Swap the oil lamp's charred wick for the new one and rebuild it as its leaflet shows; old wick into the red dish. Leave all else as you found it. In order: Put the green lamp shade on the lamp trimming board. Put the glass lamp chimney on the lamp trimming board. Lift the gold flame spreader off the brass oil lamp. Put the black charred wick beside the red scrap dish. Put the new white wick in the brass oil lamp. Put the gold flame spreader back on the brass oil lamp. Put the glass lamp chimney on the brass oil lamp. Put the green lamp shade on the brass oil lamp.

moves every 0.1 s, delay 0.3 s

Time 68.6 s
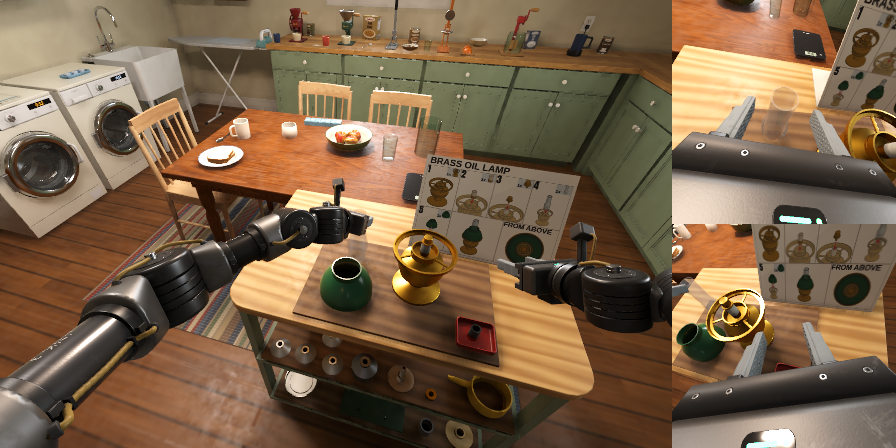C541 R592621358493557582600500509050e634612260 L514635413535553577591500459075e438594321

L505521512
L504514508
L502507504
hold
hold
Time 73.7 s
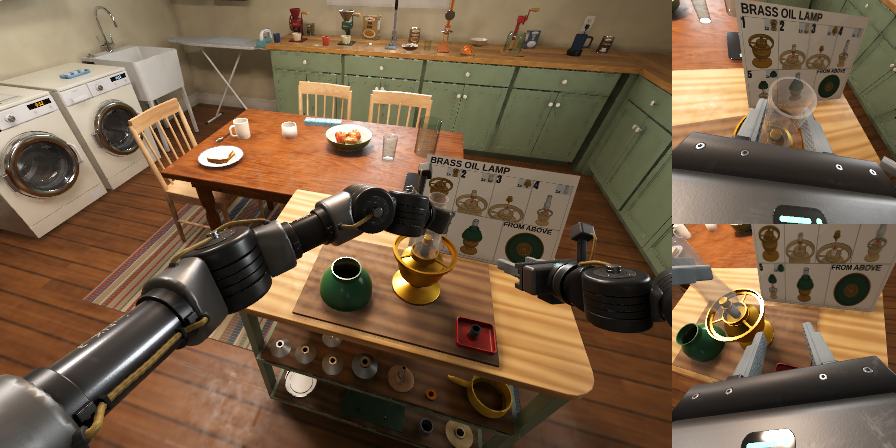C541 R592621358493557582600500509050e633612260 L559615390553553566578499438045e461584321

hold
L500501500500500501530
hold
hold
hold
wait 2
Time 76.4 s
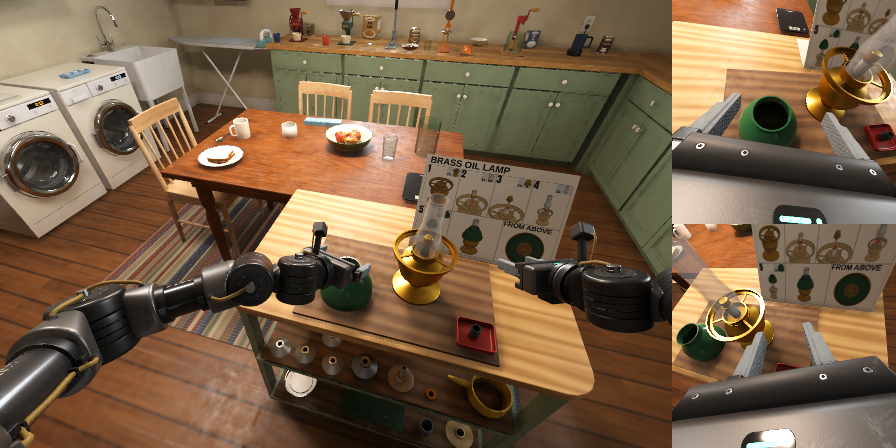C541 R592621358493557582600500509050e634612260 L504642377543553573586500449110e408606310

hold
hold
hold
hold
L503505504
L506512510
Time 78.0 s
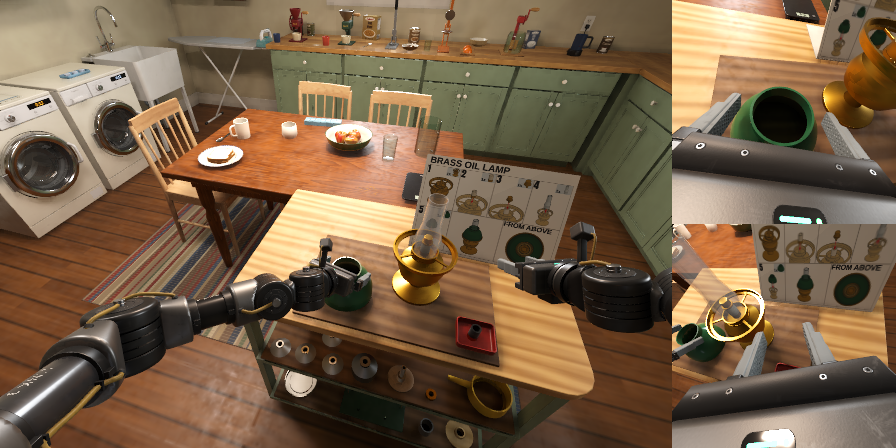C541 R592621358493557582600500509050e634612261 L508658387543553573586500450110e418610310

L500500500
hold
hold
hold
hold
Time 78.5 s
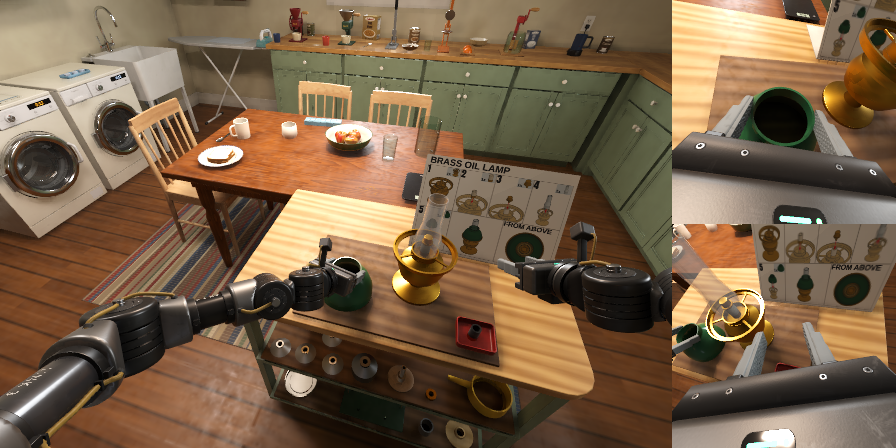C541 R592621358493557582600500509050e634612261 L507658387543553573586500450080e418610311

L500492500500500500490
L500482500500500500490
L501468501501500500490
L501459500
L501449500
L501443500
L502440500
L502440500500501499500
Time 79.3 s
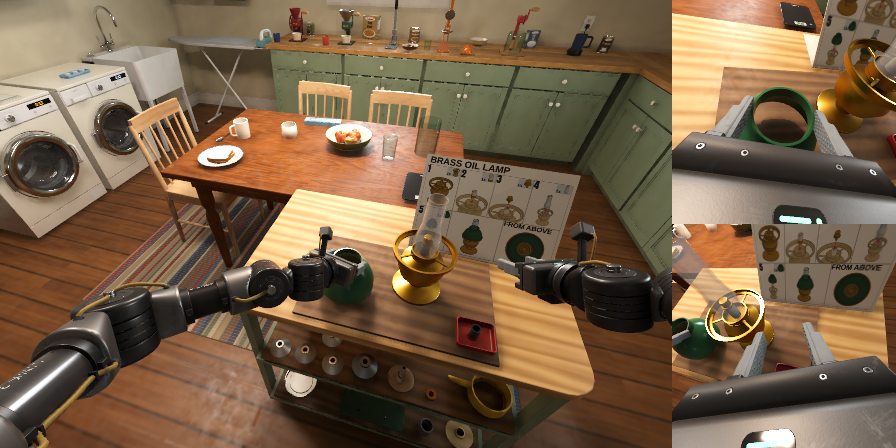C541 R592621358492557582600500509050e634612260 L508645387542553573586501450079e415604314

L502441500
L501441500
L503441500
L507441500500501500500
L516443501
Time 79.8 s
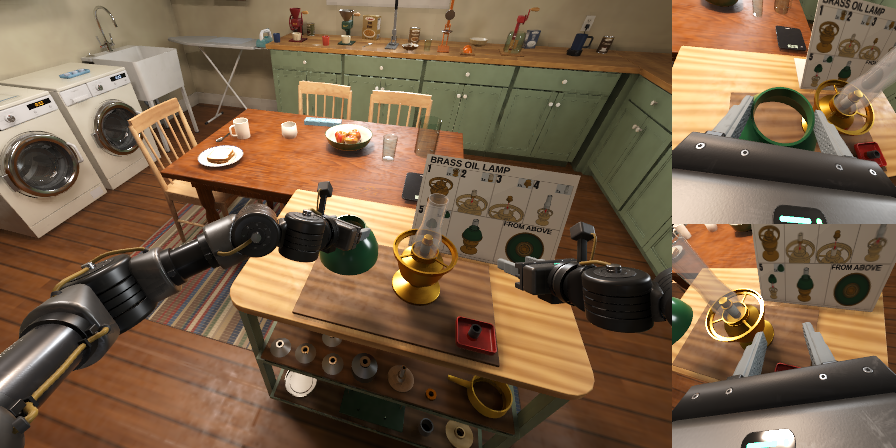C541 R592621358493557582600500509050e634612260 L508615387544553573586500449079e416591320

L524447502500502500500
L535455502500503500500
L544463501500503500500
L551472501500504500500e547475503
L555479502500504500500
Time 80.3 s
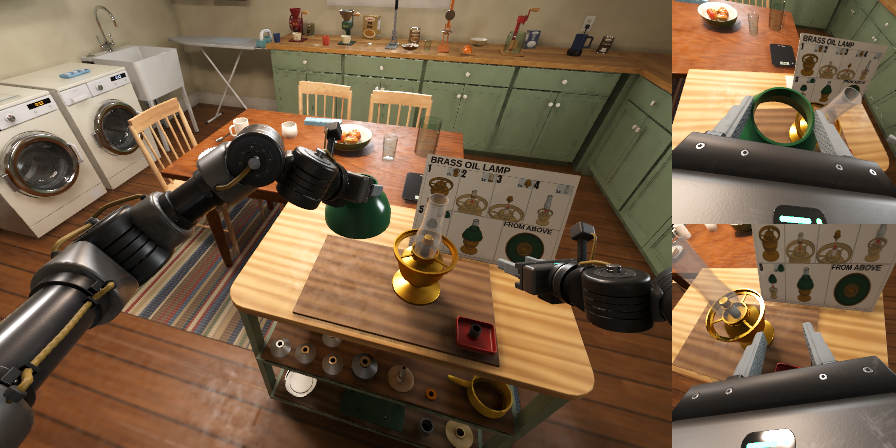C541 R592621358493557582600500509050e634612260 L516587388545553572585500447079e429573328

L557487502500504500500
L556495502501504500500
L551512502501504500500
L541528502500503499500
L525539501500502499500
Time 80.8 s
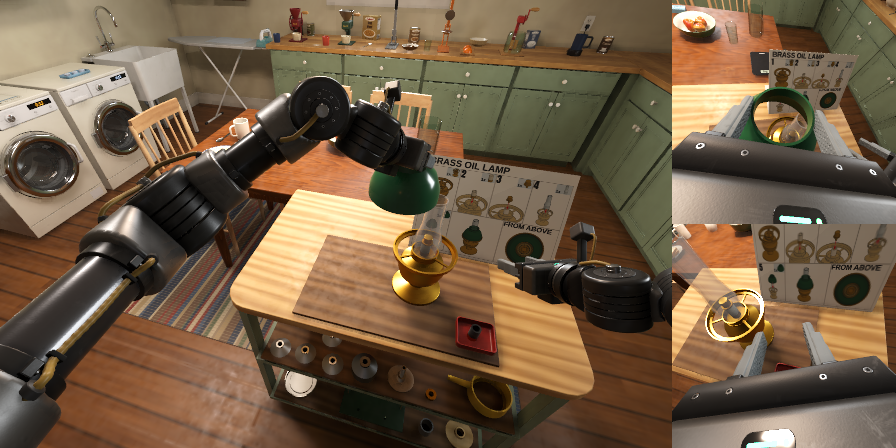C541 R592621358493557582600500509050e633612260 L543576389550554568581500441079e453561327

L510540500
L502533500
L499523499
L499511499
hold
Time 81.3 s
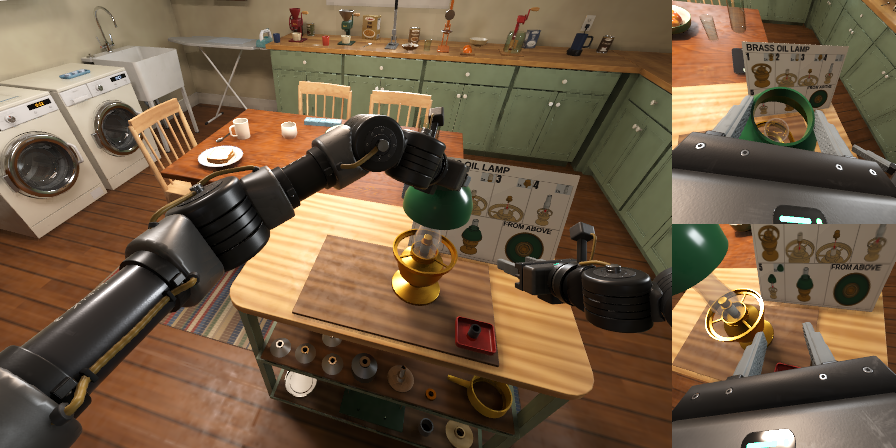C541 R592621358492557582600500509050e633612260 L558591389552553566579500438079e461569324

hold
hold
hold
hold
L500499499
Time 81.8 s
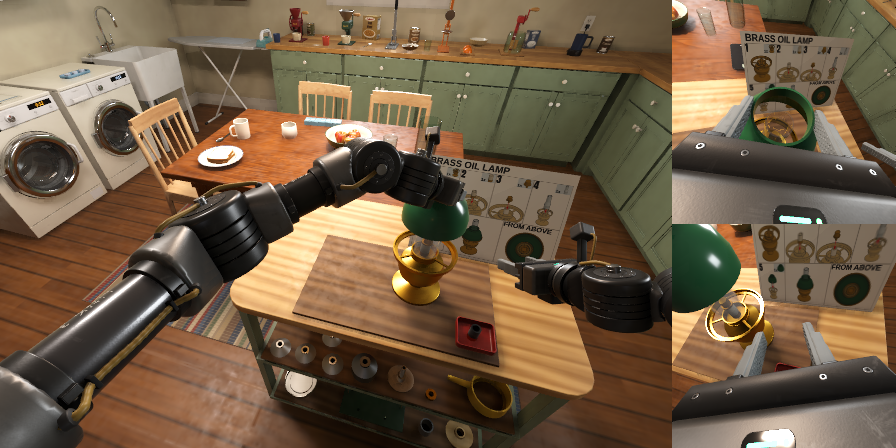C541 R592621358493557582600500509050e633612260 L558596389553553566578500438079e461570324

hold
hold
L499499499
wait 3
L500505500
L500513500
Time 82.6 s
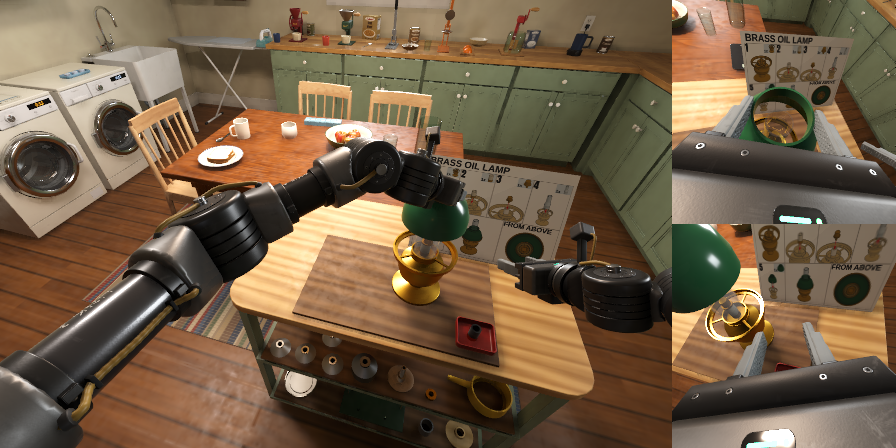C541 R592621358493557582600500509050e633612260 L558596389553553566578500438079e460570324

L499523500
L499530500
L499536500
L499537500
L499532499e499520495
L499526499
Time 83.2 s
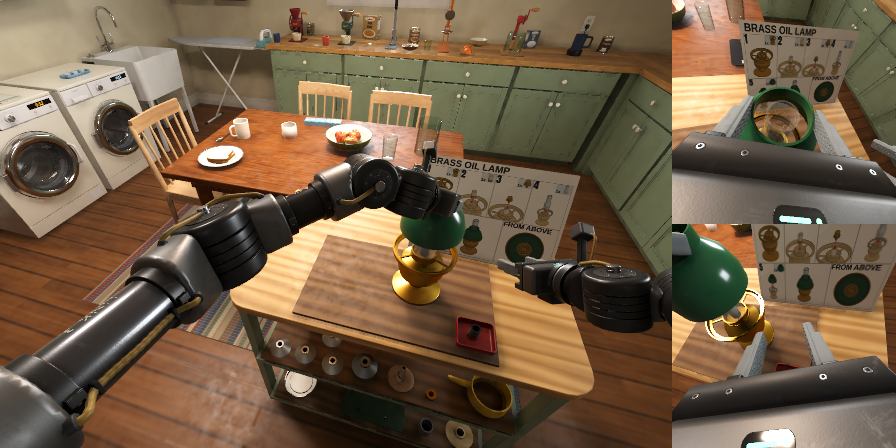C541 R592621358492557582600500509050e633612260 L558606389553553566578500438079e460577323

L499519499
L500513499
L500509499
L500508500
hold
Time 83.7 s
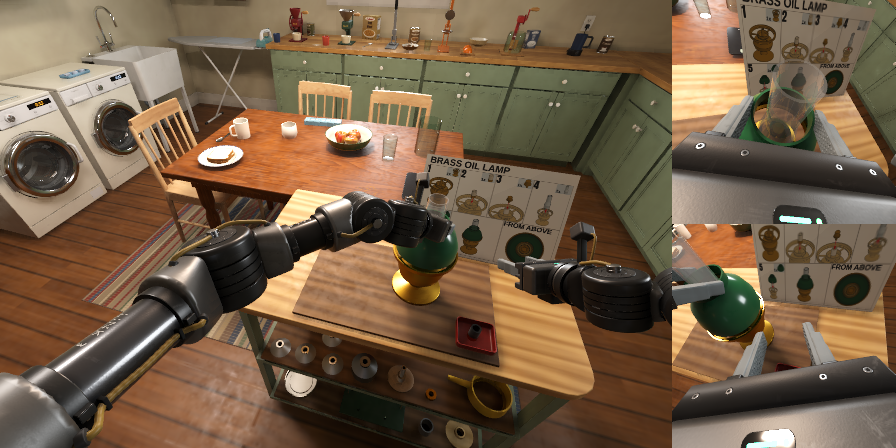C541 R592621358493557582600500509050e633612260 L558620389553553566578500438079e460584321

hold
L499500499
hold
hold
L500501500500500500526
hold
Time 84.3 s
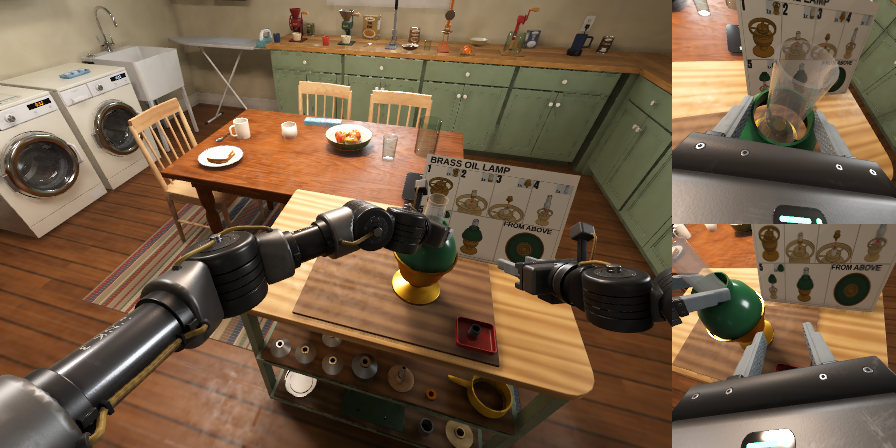C541 R592621358493557582600500509050e633612260 L558623389553553566578500438079e460585321

hold
hold
L500499500
hold
L497497497
L494494493
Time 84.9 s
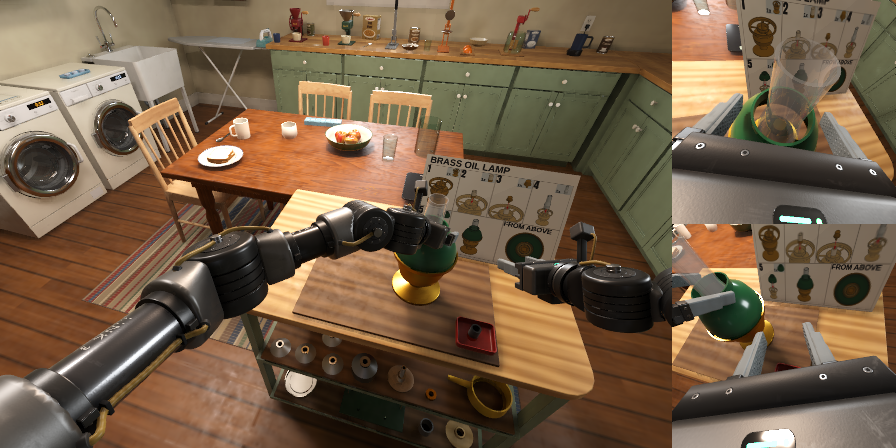C541 R592621358492557582600500509050e633612260 L558623389553553566578500438105e460585321

L488488486
L482482479
L473478476
L464475477
L456476482500499500500
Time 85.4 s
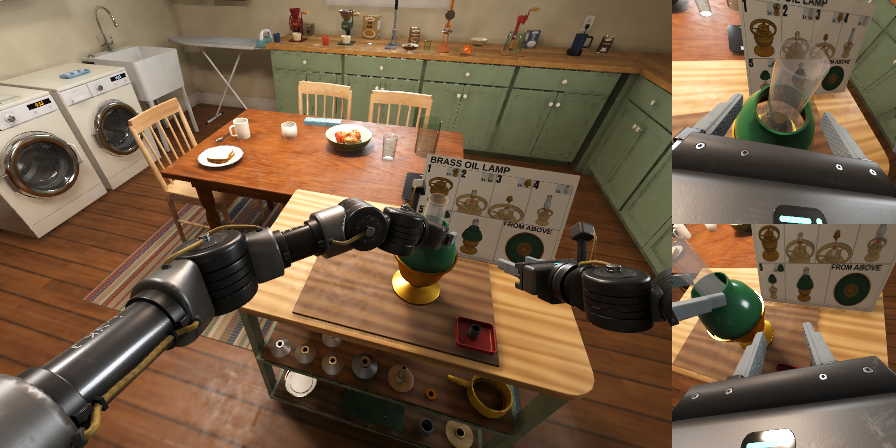C541 R592621358492557582600500509050e633612260 L553619384553553567578500438105e453586322

L451479488
L452484493500499500500
L457486495e465500499
L465489496499499500500e475501498
L476493497
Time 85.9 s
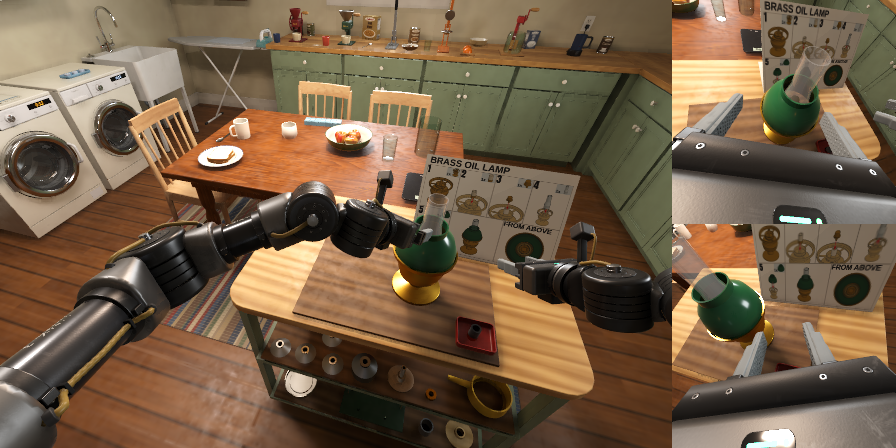C541 R592621358492557582600500509050e634612260 L532608376552552567579500439105e432586324

L486496499500499501500
hold
L499499500
hold
hold
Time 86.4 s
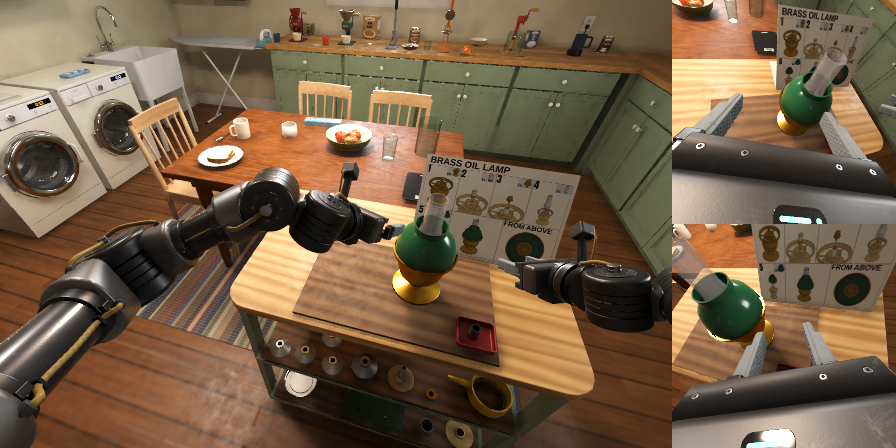C541 R592621358492557582600500509050e634612261 L521604375551553568580500440105e423586324

hold
hold
hold
hold
hold
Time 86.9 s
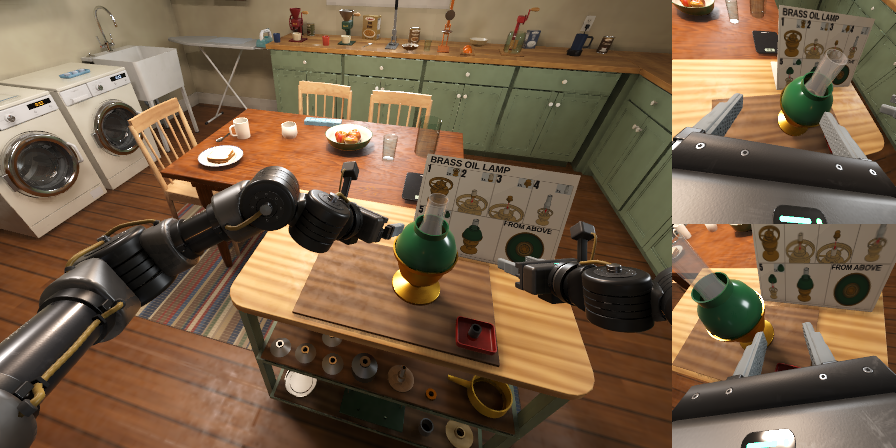C541 R592621358493557582600500509050e634612261 L521604374551553568580500440105e423586324

hold
hold
hold
hold
hold
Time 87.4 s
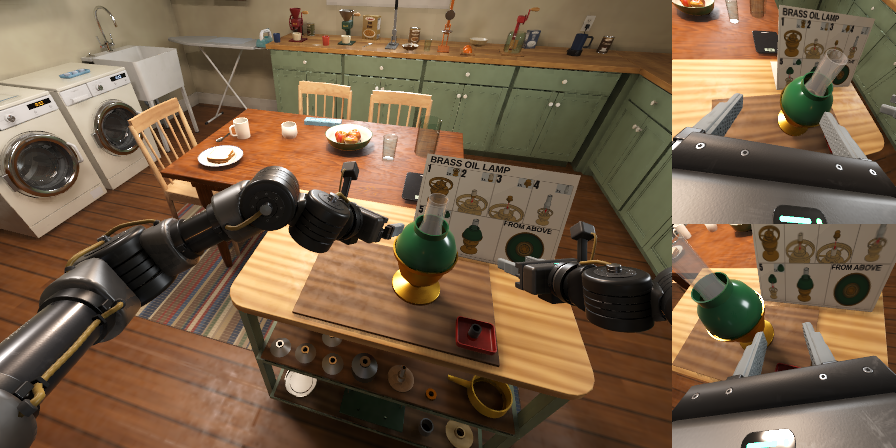C541 R592621358493557582600500509050e634612261 L521604374551553568580500440105e423586324

done
